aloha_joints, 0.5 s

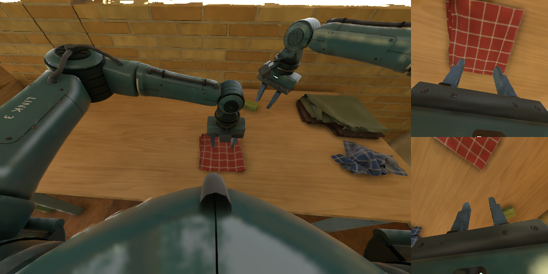R joints 106 38 -104 84 104 -80 -94, 544 -191 193, 7 10 -99, 67 74 12, 38. L joints 95 8 -102 96 88 -77 87, 410 -43 100, 9 -2 -100, -3 -100 1, 59. Torso joints 373. Base. Head 3 50. Camera 106 4 496, 64 3 -77, 5 -100 0
[1.653, 0.138, -1.787, 1.681, 1.543, -1.340, 1.520, 0.54, 1.843, 0.664, -1.823, 1.460, 1.813, -1.391, -1.647, 0.35, 0.373, 0.000, 0.000, 0.000, 0.051, 0.871]

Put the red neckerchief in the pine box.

[1.627, 0.011, -1.781, 1.491, 1.580, -1.332, 1.456, 0.57, 1.955, 0.985, -1.885, 1.692, 1.766, -1.387, -1.406, 0.35, 0.372, 0.000, 0.000, 0.000, 0.051, 0.871]
